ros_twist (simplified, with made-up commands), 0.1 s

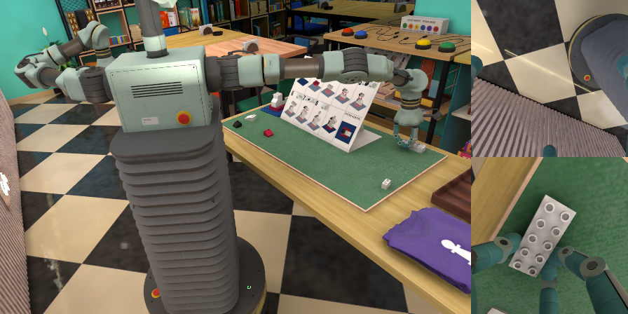R 93 -838 30, -7 -6 -100, -64 77 0, 18, tips 0 -40 146, 4 2 147, -6 2 146. L 343 293 252, 0 0 -100, 0 -100 0, 142, tips 0 82 147, 71 -41 147, -71 -41 147. Base. Camera -985 -262 702, 85 5 -52, 0 -100 -10

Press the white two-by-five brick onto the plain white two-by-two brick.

right_twist: {linear: {x: 0.001, y: -0.002, z: 0.026}, angular: {x: 0.00, y: 0.00, z: 0.00}}
right_gripper: {position: 0.033}
right_thumb: {thumb_x: 0.000, thumb_y: 0.000, thumb_z: 0.000}
right_index: {index_x: 0.000, index_y: 0.000, index_z: 0.000}
right_middle: {middle_x: 0.000, middle_y: 0.000, middle_z: 0.000}
left_twist: {linear: {x: 0.000, y: 0.000, z: 0.000}, angular: {x: 0.00, y: 0.00, z: 0.00}}
left_gripper: {position: 0.142}
left_thumb: {thumb_x: 0.000, thumb_y: 0.000, thumb_z: 0.000}
left_index: {index_x: 0.000, index_y: 0.000, index_z: 0.000}
left_middle: {middle_x: 0.000, middle_y: 0.000, middle_z: 0.000}
cmd_vel: {linear: {x: 0.000, y: 0.000}, angular: {z: 0.00}}
